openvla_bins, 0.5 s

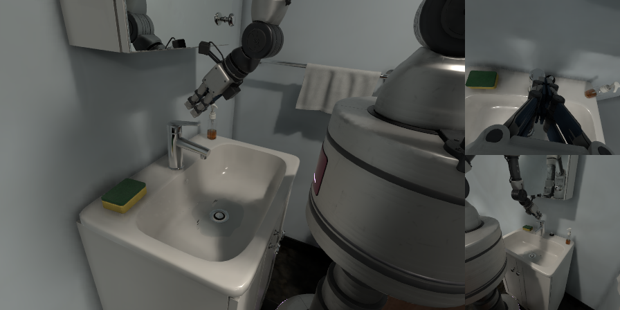R -105 -134 673, -66 42 62, 49 -38 78, 0. Camera 549, 7 -88 -47

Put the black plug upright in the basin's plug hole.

122 127 198 118 125 103 83
